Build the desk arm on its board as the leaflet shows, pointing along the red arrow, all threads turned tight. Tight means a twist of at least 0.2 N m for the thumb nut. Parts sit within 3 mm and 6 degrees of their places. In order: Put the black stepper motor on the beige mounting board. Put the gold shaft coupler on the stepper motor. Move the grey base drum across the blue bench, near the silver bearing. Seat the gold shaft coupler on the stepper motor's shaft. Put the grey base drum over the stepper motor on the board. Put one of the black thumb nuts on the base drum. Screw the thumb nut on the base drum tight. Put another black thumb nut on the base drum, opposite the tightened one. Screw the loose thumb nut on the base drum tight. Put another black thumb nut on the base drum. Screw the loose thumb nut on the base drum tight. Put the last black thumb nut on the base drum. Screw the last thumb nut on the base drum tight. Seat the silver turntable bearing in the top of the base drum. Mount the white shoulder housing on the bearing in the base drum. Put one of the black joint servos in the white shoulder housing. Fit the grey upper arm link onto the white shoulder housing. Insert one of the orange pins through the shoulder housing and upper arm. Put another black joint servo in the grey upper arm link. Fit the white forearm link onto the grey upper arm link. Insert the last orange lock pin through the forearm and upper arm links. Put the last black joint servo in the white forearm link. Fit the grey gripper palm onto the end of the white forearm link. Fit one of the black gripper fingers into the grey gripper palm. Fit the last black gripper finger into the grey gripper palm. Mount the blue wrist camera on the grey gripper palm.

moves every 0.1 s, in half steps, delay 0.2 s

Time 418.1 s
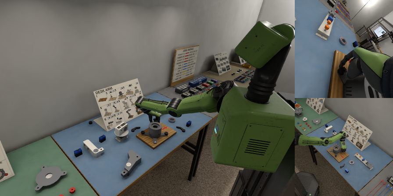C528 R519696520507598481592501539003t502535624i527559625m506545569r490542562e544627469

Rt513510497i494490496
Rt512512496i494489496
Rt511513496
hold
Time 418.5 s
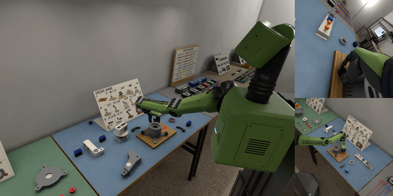C528 R519696520507598481592501539009t507530625i521563626m506545569r490542562e544627469

Rt504498500i499502500
Rt502495500i499504500
Rt500495500i501504500
Rt494498500i505502499
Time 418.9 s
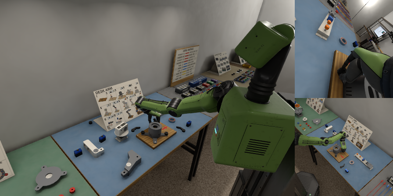C528 R519696520507598481592501539011t514529624i516565626m506545569r490542562e544627469

Rt488502500i511498500
Rt486507500i514494500
Rt489508500i510492500
Rt498510500i503491499
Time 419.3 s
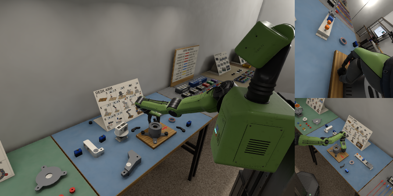C528 R519696520507598481592501539016t509525625i521568626m506545569r490542562e544627469

Rt506512499i496489497
Rt510513498i493487496
Rt511508499i494491497
hold
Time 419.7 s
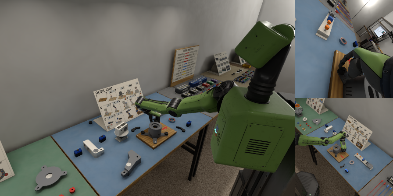C528 R519696520507598481592501539003t500534625i530560626m506545569r490542562e544627469

Rt511508499i495491497
Rt511508498i494491497
Rt512509497
Rt513510497i494491496
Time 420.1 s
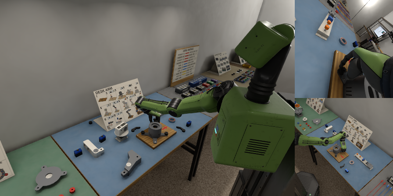C528 R519696520507598481592501539004t503534625i527560626m506545569r490542562e544627469

Ri494490495
Rt512512496
Ri497488496
Rt505499500i497501500
